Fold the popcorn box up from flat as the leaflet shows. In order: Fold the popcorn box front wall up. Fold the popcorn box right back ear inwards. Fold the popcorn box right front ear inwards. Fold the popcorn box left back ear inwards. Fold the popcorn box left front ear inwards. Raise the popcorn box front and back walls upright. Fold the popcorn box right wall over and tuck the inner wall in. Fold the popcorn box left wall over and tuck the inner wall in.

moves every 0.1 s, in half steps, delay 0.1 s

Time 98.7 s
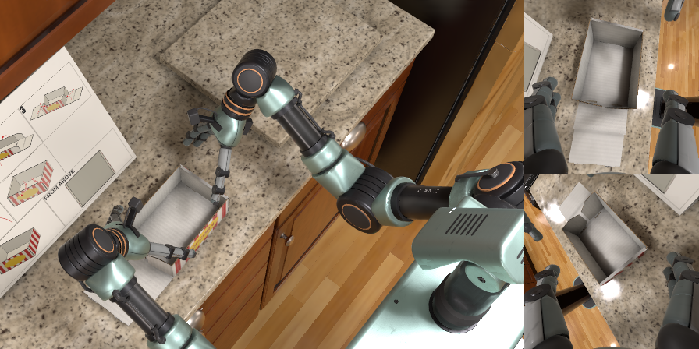C561 R491842437463583459461526588126t500416640i512582642m488583642e569828416 L468843402535579549589487457126t500583642i512419643m488419642e503831327

R489508480515454521500 L489484455487466477500
R488510479512456521500 L493488459488468479500
R488512479509460521500 L498492466490474482500
R486512480505464519500 L500496469490476482500
R489514480504474515500 L502498470490478485500
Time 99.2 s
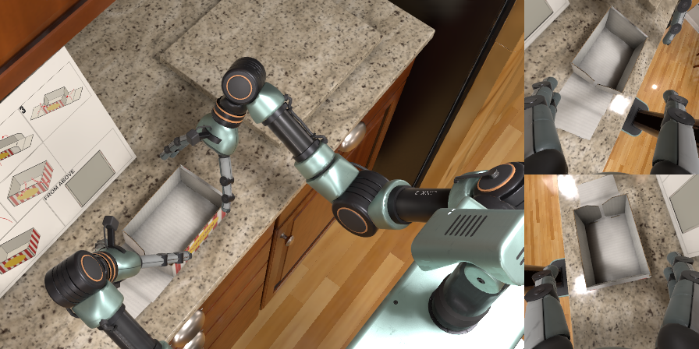C561 R487846432465581453423504564126t500415640i512582642m488583642e567827414 L466840391536578551593465489126t500583642i512419643m488419642e499833317

R489514480503484510500 L502500470490478485500
R492518484501492504500 L504500471490478485500
R493520485 L506500472490480485500
R493526488 L507502474491482486500
R494528489 L509504477493482488500
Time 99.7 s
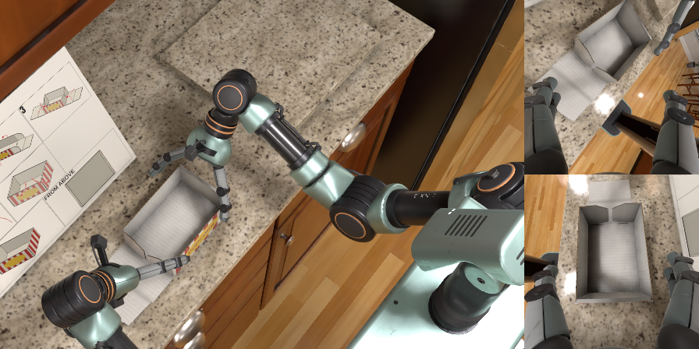C561 R484851428465580451419500558126t500415640i512582642m488583642e566828411 L467840383536578552587452510126t500583642i512419643m488419642e498835309

R495532488 L511504476494482487500
R497532490 L512506477494484487500
R499520493 L507502486495490491500
L505500496
hold
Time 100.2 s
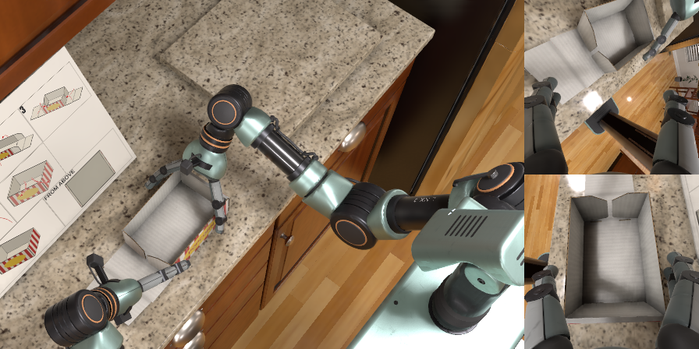C561 R483857426465580451419500558126t500415640i512582642m488583642e567829409 L468841379537576552581445522126t500583642i512419643m488419642e499836303

hold
hold
R502498499
L503498500
hold
L504498499
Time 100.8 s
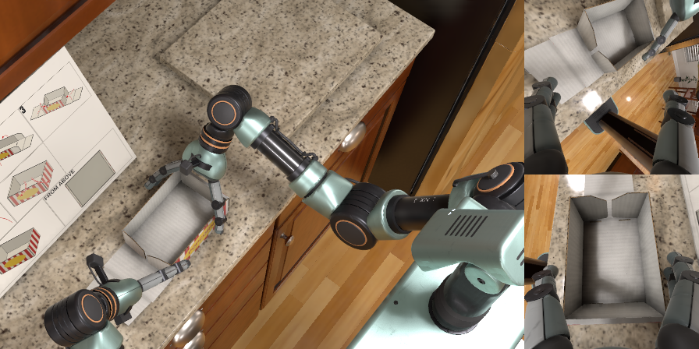C561 R483858426465580451419500558126t500415640i512582642m488583642e567829409 L468842379537577552581445522126t500583642i512419643m488419642e499836303

L504496499
hold
hold
Rt500511506i500492505m500491505 L506504482493484488500t500489504i500511504m500508504
Rt500515505i500488505m500488505 L509512464485468476500t500486504i500514504m500512504
